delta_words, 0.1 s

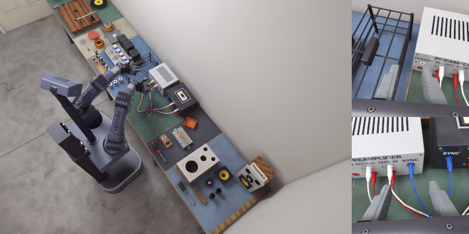R -135 1601 1056, 55 72 41, 60 0 -80, 54. L -238 1572 1219, 54 67 51, 69 0 -72, 33. Base. Camera 1779, 4 89 45, 100 -4 0

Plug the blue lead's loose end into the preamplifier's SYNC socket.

R left 26 up 32 near 19 tipaway 1 tipright 1 open 6 L right 0 B500500500
